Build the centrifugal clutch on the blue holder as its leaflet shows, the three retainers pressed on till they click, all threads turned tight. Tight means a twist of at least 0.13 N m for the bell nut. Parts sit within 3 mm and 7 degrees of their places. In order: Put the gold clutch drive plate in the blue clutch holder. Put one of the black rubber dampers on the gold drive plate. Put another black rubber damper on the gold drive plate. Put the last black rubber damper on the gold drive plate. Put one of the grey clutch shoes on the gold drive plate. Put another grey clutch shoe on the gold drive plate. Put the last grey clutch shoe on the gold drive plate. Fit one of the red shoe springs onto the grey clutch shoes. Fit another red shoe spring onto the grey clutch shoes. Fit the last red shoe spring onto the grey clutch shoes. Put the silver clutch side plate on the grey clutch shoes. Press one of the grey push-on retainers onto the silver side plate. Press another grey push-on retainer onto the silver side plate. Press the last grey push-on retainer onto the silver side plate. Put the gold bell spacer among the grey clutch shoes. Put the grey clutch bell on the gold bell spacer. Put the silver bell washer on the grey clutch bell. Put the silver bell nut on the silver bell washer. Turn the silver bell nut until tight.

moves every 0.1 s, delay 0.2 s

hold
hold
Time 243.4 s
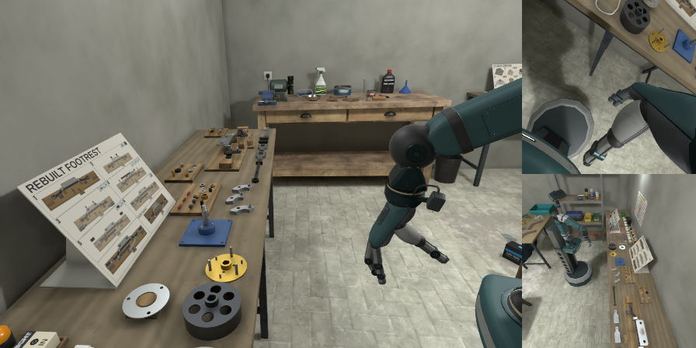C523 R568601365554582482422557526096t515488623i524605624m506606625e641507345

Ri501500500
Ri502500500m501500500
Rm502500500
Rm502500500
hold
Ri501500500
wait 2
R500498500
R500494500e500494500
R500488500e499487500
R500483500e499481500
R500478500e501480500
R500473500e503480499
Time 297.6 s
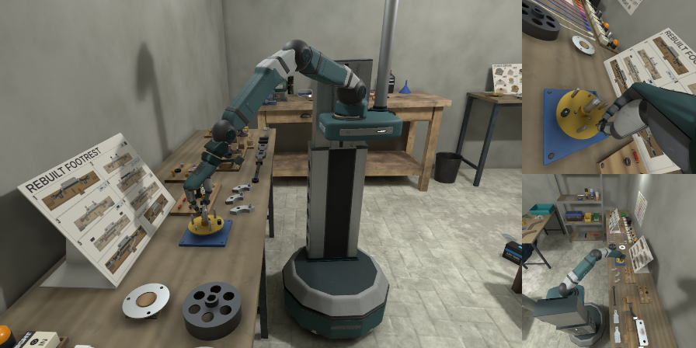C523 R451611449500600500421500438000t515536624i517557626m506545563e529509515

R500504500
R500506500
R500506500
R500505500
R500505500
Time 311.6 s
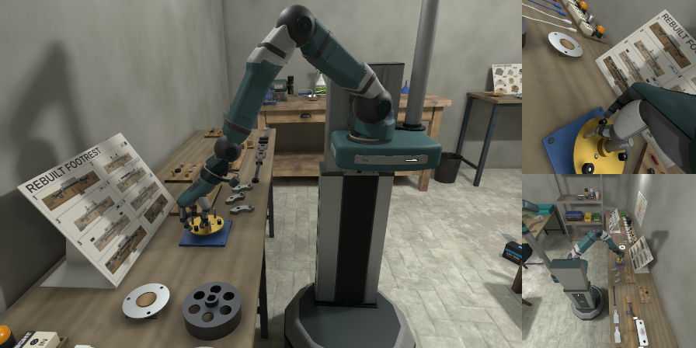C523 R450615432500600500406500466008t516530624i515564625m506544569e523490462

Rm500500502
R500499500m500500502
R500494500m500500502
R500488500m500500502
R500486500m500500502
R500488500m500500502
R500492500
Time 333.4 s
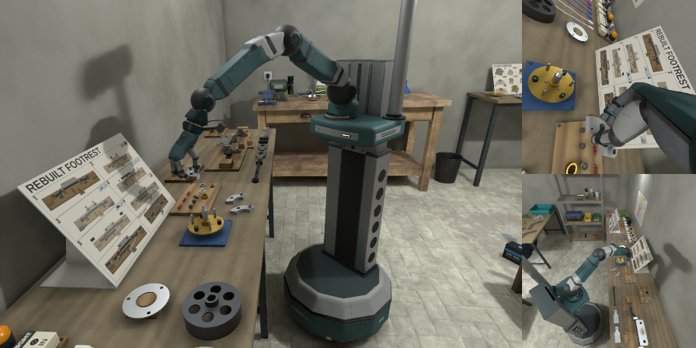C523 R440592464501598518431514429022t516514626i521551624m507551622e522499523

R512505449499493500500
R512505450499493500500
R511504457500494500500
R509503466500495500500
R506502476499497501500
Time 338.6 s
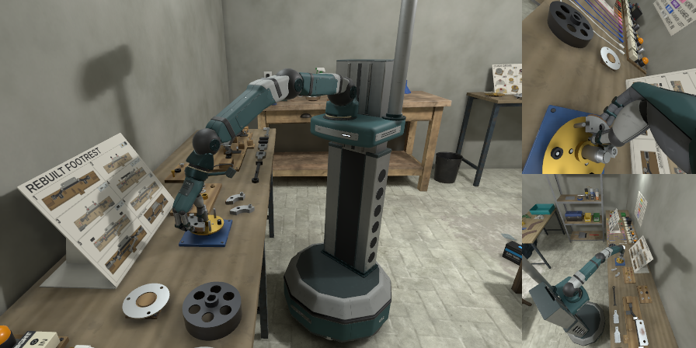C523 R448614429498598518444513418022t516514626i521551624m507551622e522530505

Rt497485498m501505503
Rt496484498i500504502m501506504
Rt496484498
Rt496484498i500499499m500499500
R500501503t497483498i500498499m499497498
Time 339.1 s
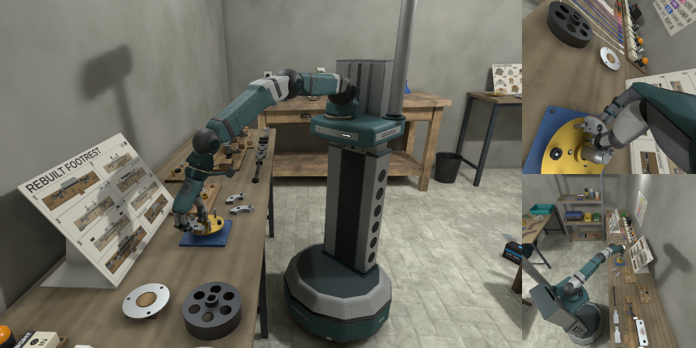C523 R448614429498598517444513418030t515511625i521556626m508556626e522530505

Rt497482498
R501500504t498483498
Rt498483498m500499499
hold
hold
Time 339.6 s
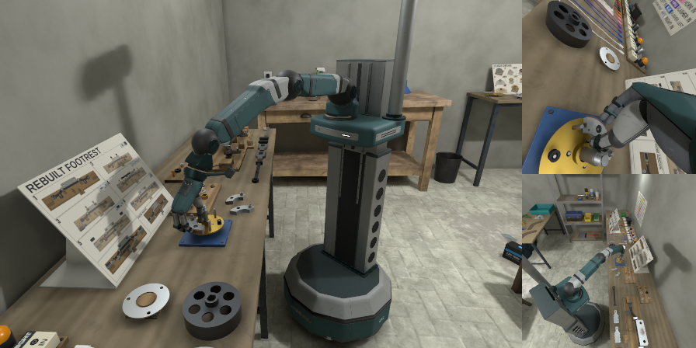C523 R447614429498598517444513418029t516509626i521554625m507554624e521530505

R502488503t495483498
R502473503t494483498
R503459502t494485497
R503451503t496484497
R504449509t501488497
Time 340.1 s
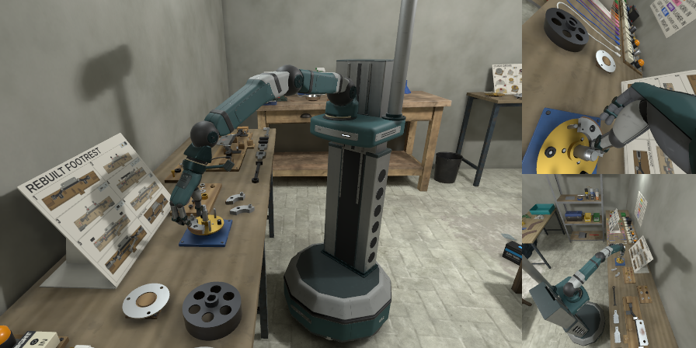C523 R447604429498598517444513418038t509501625i521554625m507553624e522524506

R504455519500502500500t502494499m499501501
R507470534500503500500
R510484545501504499500m498501501
R511494550501505499500
R511498552500506499500m498500501
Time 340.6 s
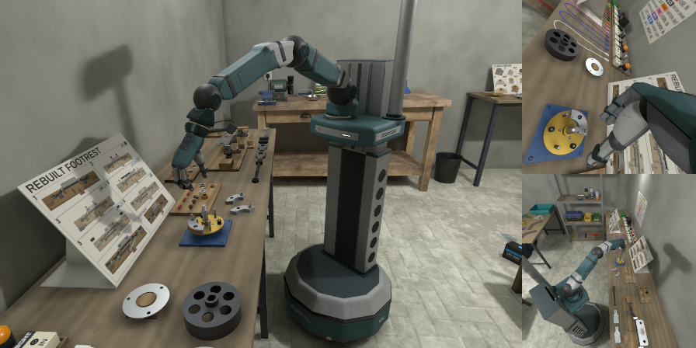C523 R451585443498598517441513420051t511488623i521554625m506554625e527500515

R511500553500506500500
R511500552500506500500
R510500552501506499500
R510500552501507499500
R510500552500507499500
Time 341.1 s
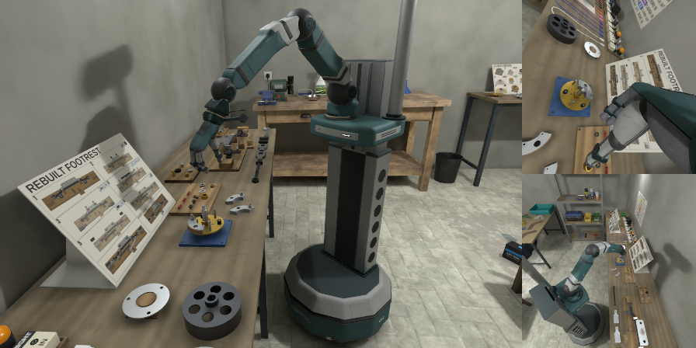C523 R457584470500599517433512427051t511488623i521554625m504554626e534483530

R510499553500507499500
R510499553501508499500
R509500553501508499500
R509500553500509500500
R510500553500509500500
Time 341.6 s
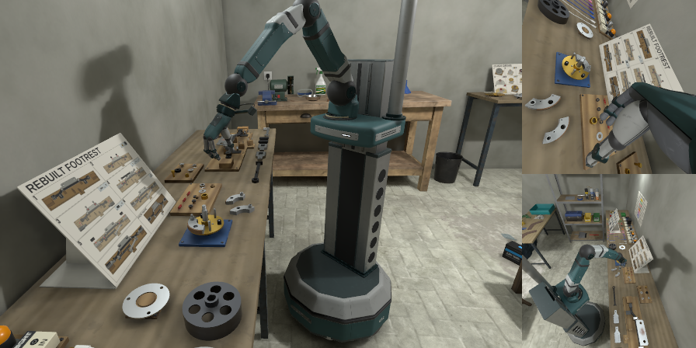C523 R463584498503599517423513438051t511488623i521554625m504554626e541473543

R510500554501509500500
R510500554501510499500
R510500554500511499500
R510500554500511500500
R509500554500512500500
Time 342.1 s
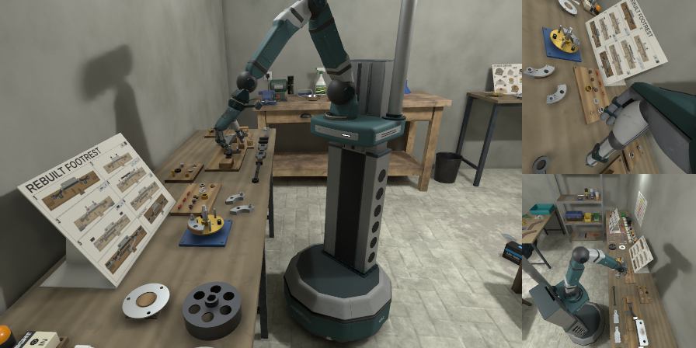C523 R468584522506599516414513451051t511488623i521554625m504554626e548468552

R509499554500512500500
R509499555501513499500
R510500556501513499500
R510500556501514500500
R510500556500514500500
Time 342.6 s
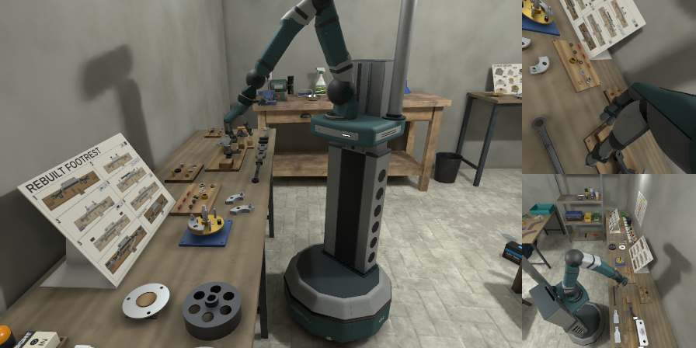C523 R475584553510599513404513474051t511488623i521554625m504554626e556464562

R511500556501514500500
R510499556501515500500
R511499557500515500500
R511500557500515500500
R511500557501515500500
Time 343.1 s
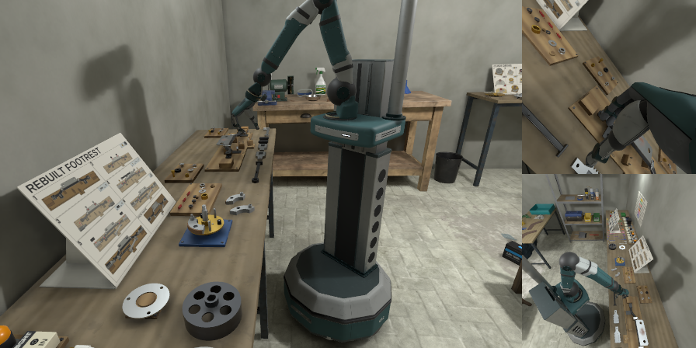C523 R480584580512599510401512501051t511488623i521554625m504554626e560463568

R511500557501515500500
R512500557500515500500
R512499557500515500500
R512499557501514500500
R513500557501513500500
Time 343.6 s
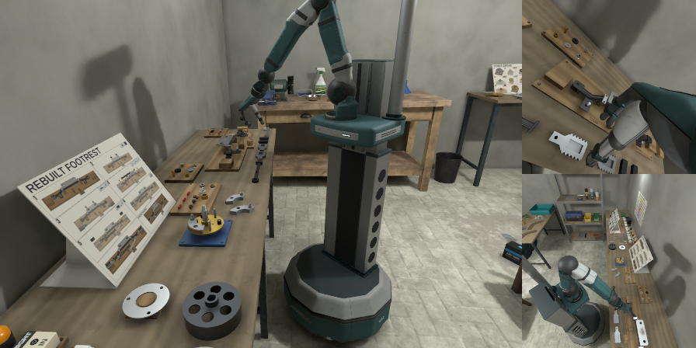C523 R486584608515599506405512529051t511488623i521554625m504554626e560463574

R513500557501513500500
R512499557500513500500
R513500556500512500500
R513500556501512500500
R513499556501511500500
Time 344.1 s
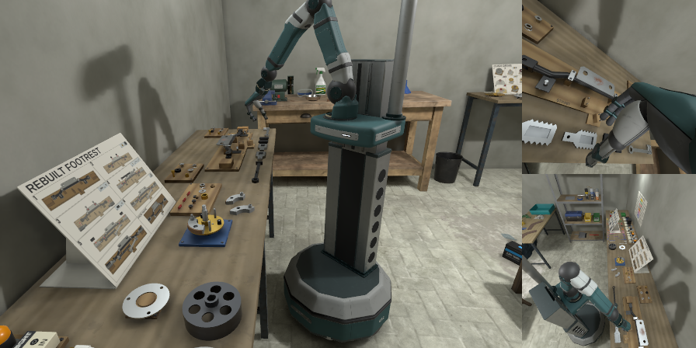C523 R491584636516599502415513551051t511488623i521554625m504554626e557466584

R513500556501511500500
R513501556501510500500
R513502553500509500500
R511506545501507500500
R509510533501505500500
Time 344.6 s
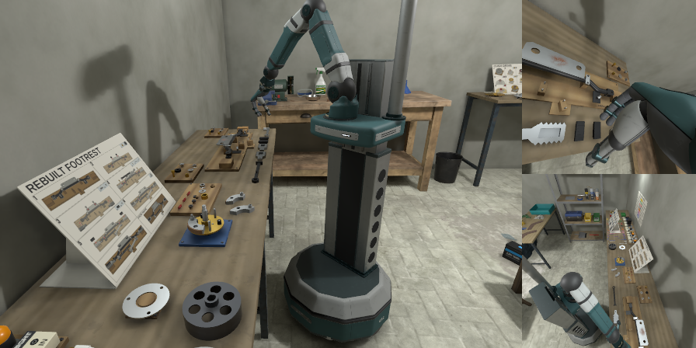C523 R497584664516599499426513566051t511488623i521554625m504554626e555471596

R505512518501503500500
R502512507
R501508502
hold
R501500500500500500500
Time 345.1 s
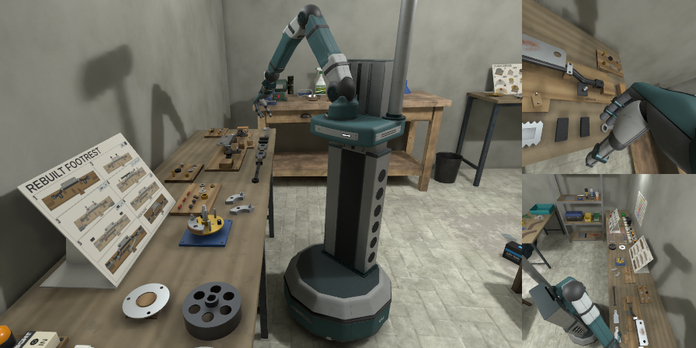C523 R499590673516599499430512570051t511488623i521554625m504554626e553474603

hold
hold
B501500505
B501500515
B502500526
R499500499 B504500537
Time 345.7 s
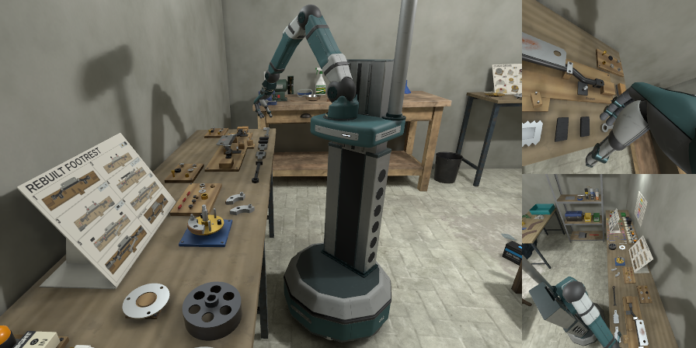C523 R499590672516599499429512569051t511488623i521554625m504554626e552475602

B505500547
B505500555
R500500500 B506500563
B507500569
B507500574
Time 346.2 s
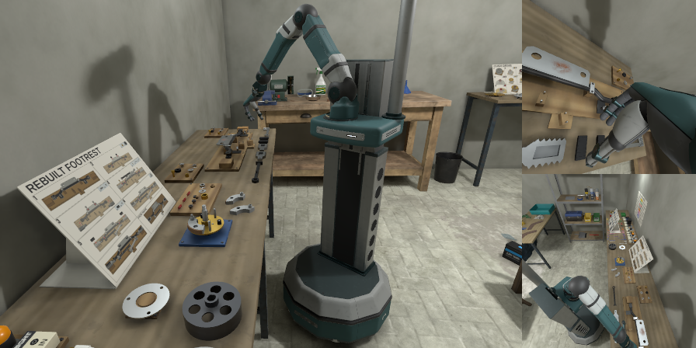C523 R482590653516599501418512557051t511488623i521554625m504554626e546475593

R500500499 B508501577
B508501580
B508501580
B508501579
B508501576
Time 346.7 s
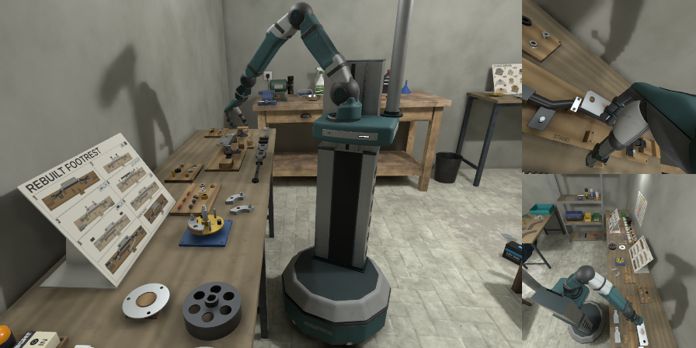C523 R461590615515599506406512531051t511488623i521554625m504554626e539475575

B507501573
B506501567
B506500560
B505500552
B504500544
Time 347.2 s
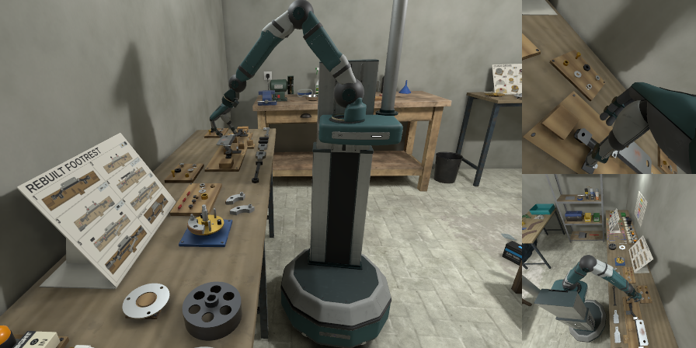C523 R452590576512599510401512505051t511488623i521554625m504554626e538475559

R500500500 B503500534
R500500501 B503500523
B501500512
R500500500 B502500504
R500500501 B507500500
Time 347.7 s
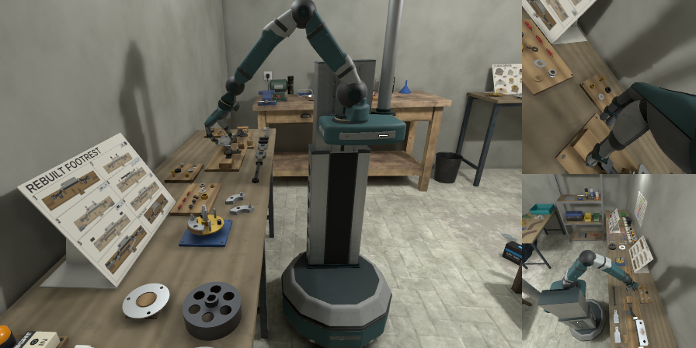C523 R452590556511599511401512492051t511488623i521554625m504554626e539475552

B516500499
B525500499
B533500499
B539500499
B546500499
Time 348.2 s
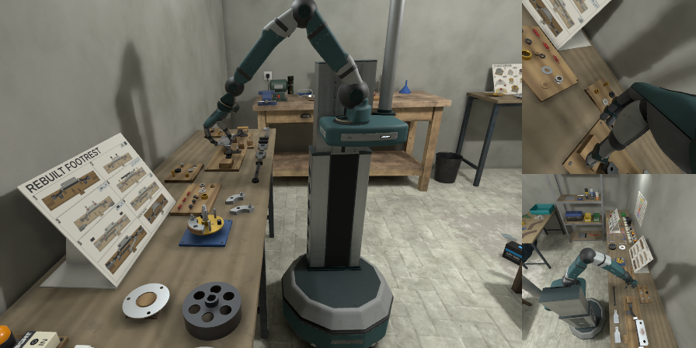C523 R452590548511599511401512491051t511488623i521554625m504554626e539475542

B553500499
B559500499
B563500499
B567500499
B569500499
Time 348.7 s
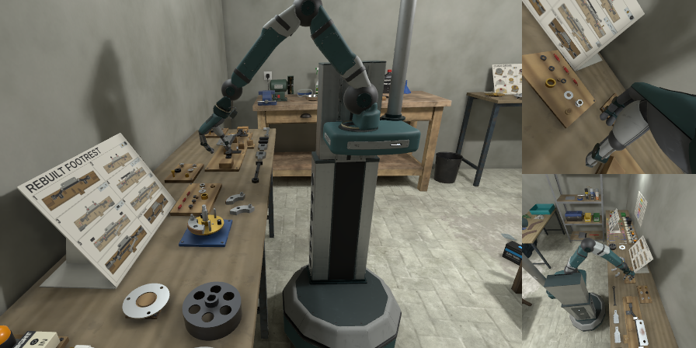C523 R451590521511599511401512492051t511488623i521554625m504554626e539475513

B571500499
B572500499
B571500500
B569500500
B567500499
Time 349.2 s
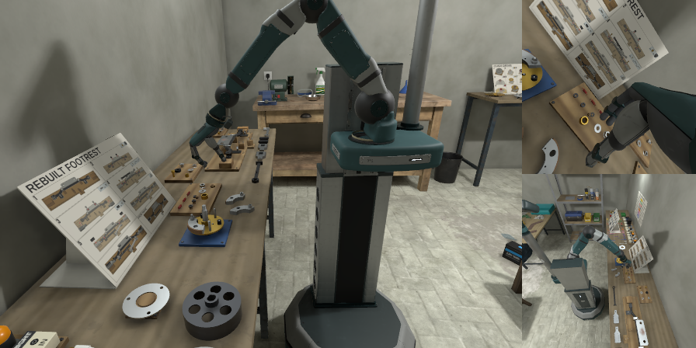C523 R451590483511599511401512492051t511488623i521554625m504554626e538475475

B564500499
B560500499
B554500500
B548500500
B541500500
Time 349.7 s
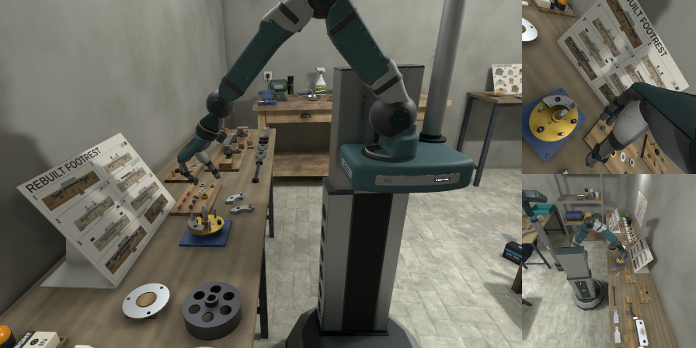C523 R450590449511599511401512492051t511488623i521554625m504554626e537475442

B534500499
B526500499
B518500500
B510500500
B504500497
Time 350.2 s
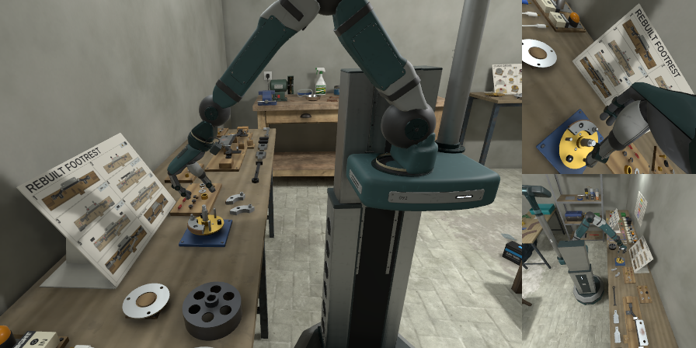C523 R450590430511599511401512492051t511488623i521554625m504554626e537475425

B502500488
B503500474
R500500500 B505500460
B507500448
R500500501 B509500438
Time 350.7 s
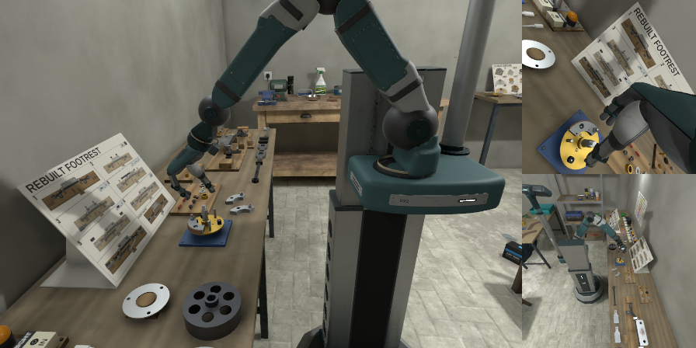C523 R449590435512599510401512497051t511488623i521554625m504554626e536475426

B510499431
B510499426
B510499425
B510499427
B510499431
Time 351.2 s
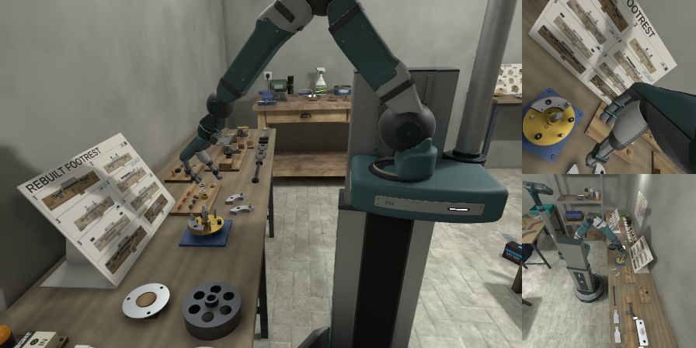C523 R453590464514599507403512522051t511488623i521554625m504554626e535475434

B509499437
B508500446
B506500457
B504500470
R500499500 B502500484
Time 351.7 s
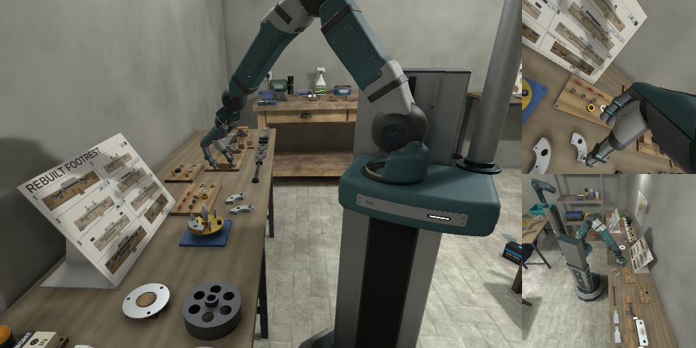C523 R463590489515599504411512544051t511488623i521554625m504554626e535475440

R500499499
R500500499
hold
hold
hold
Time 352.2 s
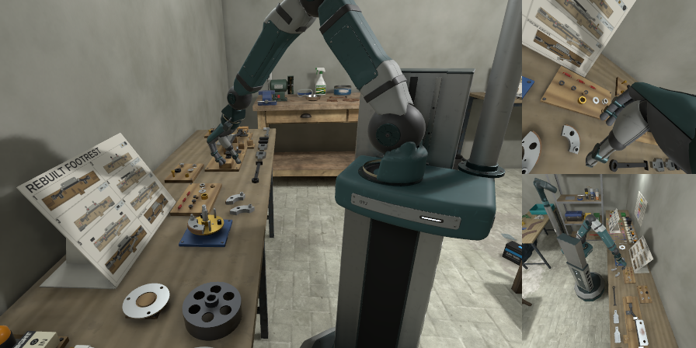C523 R465590493515599503413512548051t511488623i521554625m504554626e535475441

R500513499
R500527498
R499540498500499500500
R499546497
R499542497
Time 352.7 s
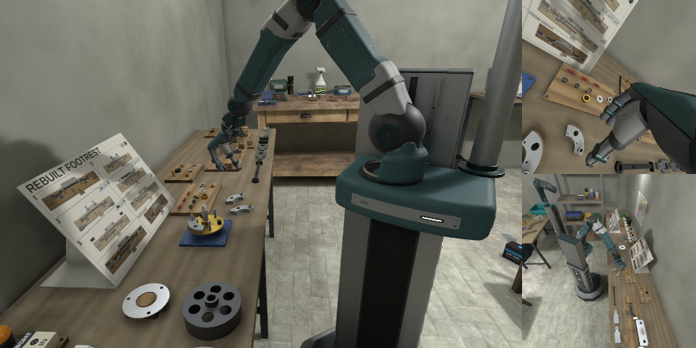C523 R465600492516599503413512547051t511488623i521554625m504554626e530479444

R500534498
R500524498
R500516498
R500508500
hold
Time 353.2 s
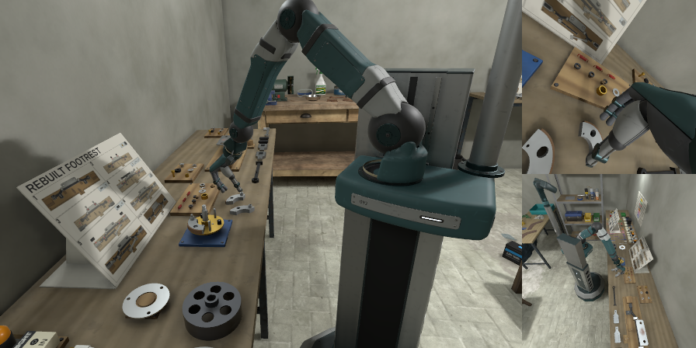C523 R465617491516599503412512547051t511488623i521554625m504554626e523488450

hold
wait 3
R501500499
hold
hold
hold
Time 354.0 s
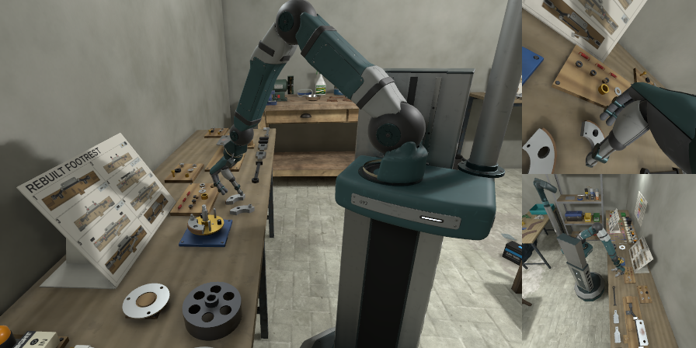C523 R465618491515599503412512547051t511488623i521554625m504554626e523488450

Rt503508501i499496498m500496496
Rt504512501
Rt504512501
Rt502507501
hold
Rt500502500
hold
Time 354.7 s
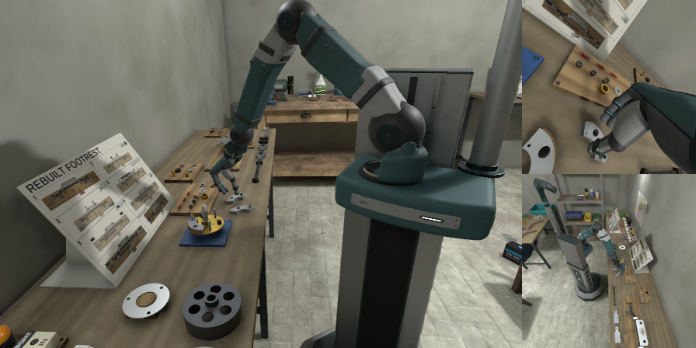C523 R465618491515599503412512547034t515501625i520550623m504550622e523488450

hold
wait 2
R500505500
R500510500
R500513500
R500514500
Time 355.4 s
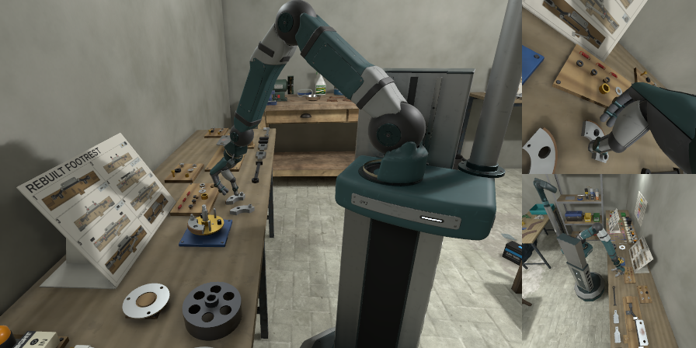C523 R465620491515599503412512547032t515503624i520550623m504550622e522490451

R500512500
R500508500
R500504500
hold
Ri501499499
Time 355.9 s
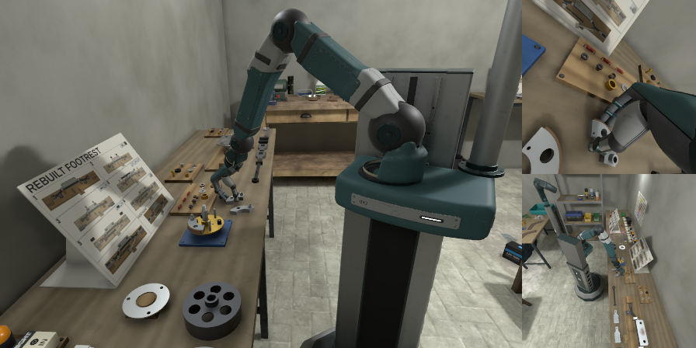C523 R465625491515599503412512547032t515503624i520550623m504550622e519493452

hold
Rt500517500
Rt498518500i500501500
Rt499517501i500502501
Rt498516499i499502501
Rt498518499i499500501m501498499
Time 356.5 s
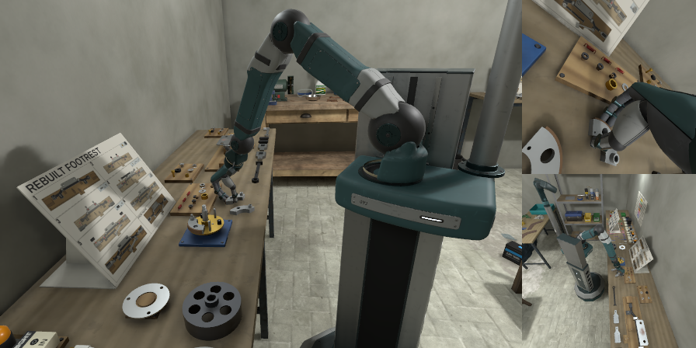C523 R465625491515599503412512547023t514512625i521550622m504551622e519493452

Rt497518498i498497500m501496499
Ri499496499m501493497
Rt500517498i499495499m501491496
Rt503517498i500496499m500490495
hold
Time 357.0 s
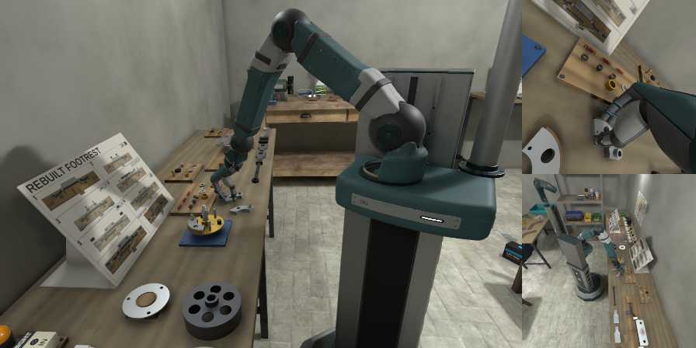C523 R465624491515599503412512547022t510515625i520551624m505553624e519493452

R501502501
hold
hold
R501493497495506500500
R502484493490514500500
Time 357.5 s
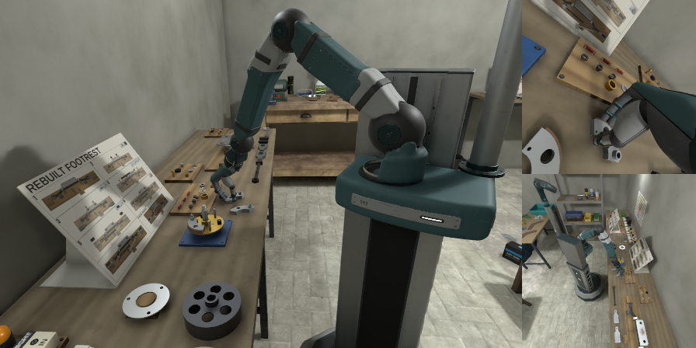C523 R465624491515599503412512547022t512514626i520551624m504552623e519493452

R502477489485523500500t502517498m501498498
R503474485482529499500m501496497
R502473483481532498500m501495496
R502473482482534497500m500491494
R503473482483535496500m500489494
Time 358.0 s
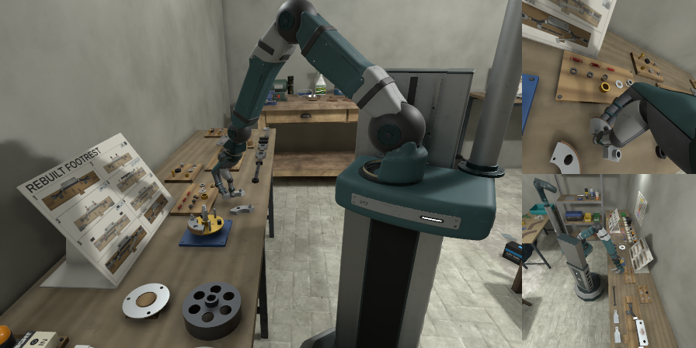C523 R466614484511596474435527571022t513516626i520553625m505554624e524485448

R503474481484535495500t501516498i500495498m500490494
R503481480486535493500
R503488479487535492500
R503494479489535491500
R504499478491536489500
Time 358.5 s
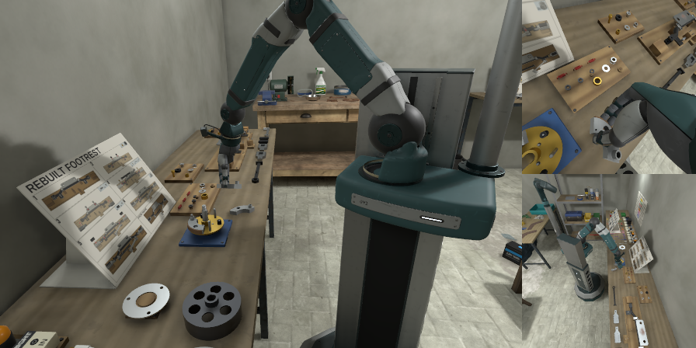C523 R467602473492584446492553584022t514516626i520553625m504553623e528479442

R504500477492536487500
R503500476494536486500
R502500475497535485500
R503499475499534484500
R502499474502534482500
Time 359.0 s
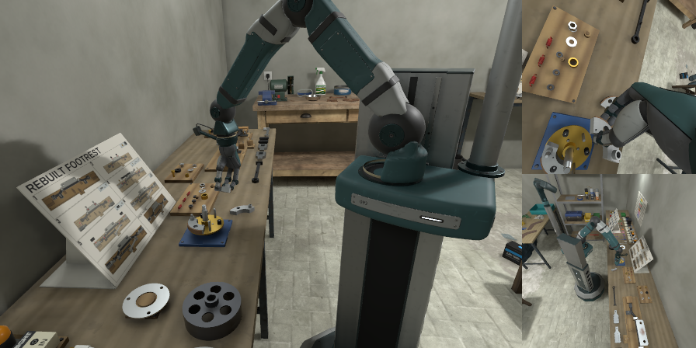C523 R468601461472580447555558560022t514516626i520553625m504553623e525480437

R502499474504533481500
R501499474507532480500
R501500475510531480500
R500504478510526483500
R500509484509519487500
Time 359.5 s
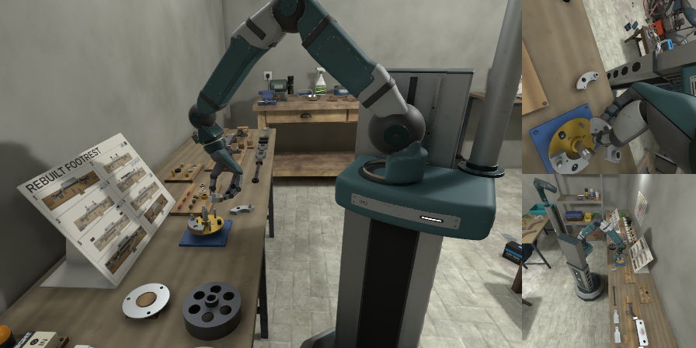C523 R469601447476593472595529515022t514516626i520553625m504553622e516484431

R501512491506511492500
R501512497503505496500
R501507500
hold
hold
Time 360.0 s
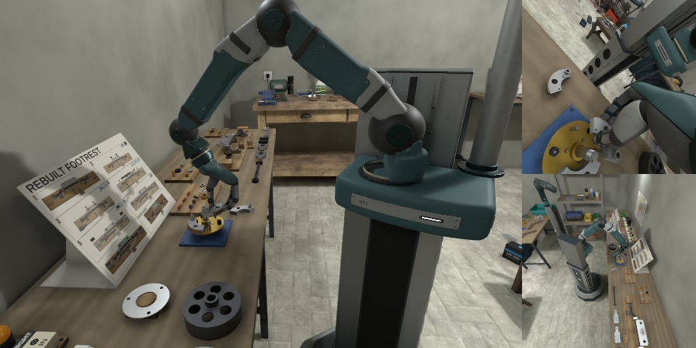C523 R470606441488599489599511492022t514516626i520553625m504553622e510490428

hold
R500500501500500500500
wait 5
R500500501
hold
hold
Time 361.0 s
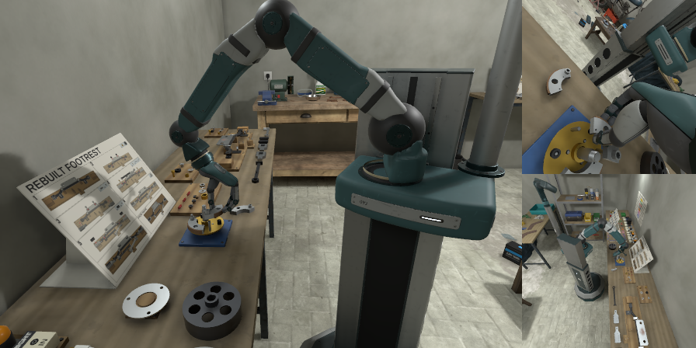C523 R470606441488599489599511492022t514516626i520553625m504553622e510490428

hold
R501490502500501500500
R501479505
R502470510500503500500
R503469515500505500500
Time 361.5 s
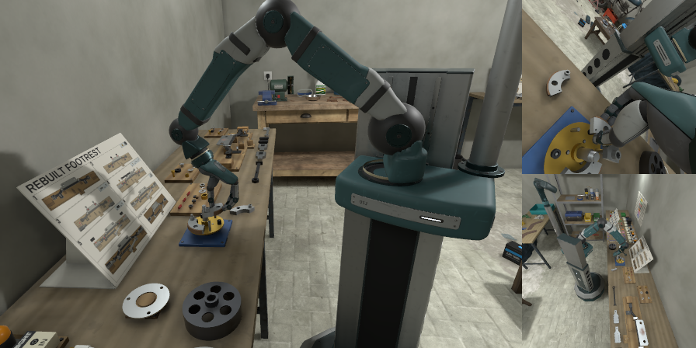C523 R470602442488599489599511492022t514516626i520553625m504553622e512488429

R504477524500507499500
R505487531500509499500
R505495531500509499500
R505498526500508499500
R503500517501505500500
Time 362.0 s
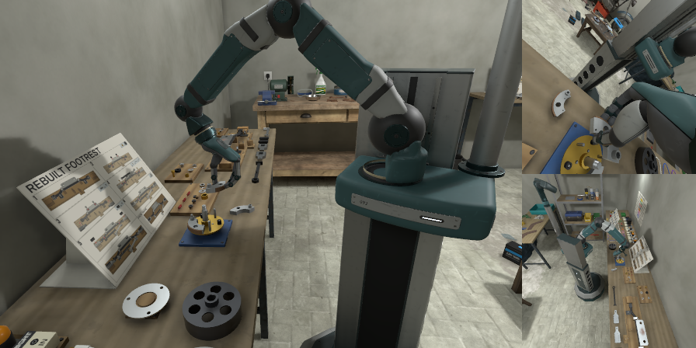C523 R472592456488599491597510479022t514516626i520553625m504553622e517485435

R501500510501503500500
R500500504
R500500501
R500499500500500500500
R500499500
